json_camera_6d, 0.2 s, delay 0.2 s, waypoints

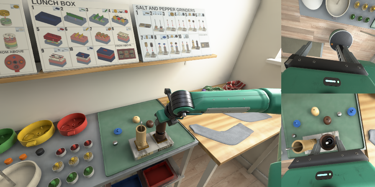R 105 141 585, -19 52 83, 93 -18 33, 48. L -460 185 141, 0 87 50, 93 -19 32, 110. Base. Head -22 30. Camera 567, 0 -86 -50
{"right": {"position": [0.105, 0.141, 0.585], "rotation": [-0.322, -0.834, 0.448, 0.928, -0.183, 0.325], "gripper": 0.048}, "left": {"position": [-0.460, 0.185, 0.141], "rotation": [-0.374, -0.463, 0.803, 0.927, -0.188, 0.324], "gripper": 0.110}, "base": [0.000, 0.000, 0.000], "head": [-0.382, 0.524]}

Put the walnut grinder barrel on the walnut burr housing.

{"right": {"position": [0.105, 0.159, 0.594], "rotation": [-0.324, -0.833, 0.448, 0.928, -0.189, 0.320], "gripper": 0.039}, "left": {"position": [-0.460, 0.185, 0.141], "rotation": [-0.375, -0.465, 0.802, 0.927, -0.186, 0.325], "gripper": 0.110}, "base": [0.000, 0.000, -0.001], "head": [-0.379, 0.541]}
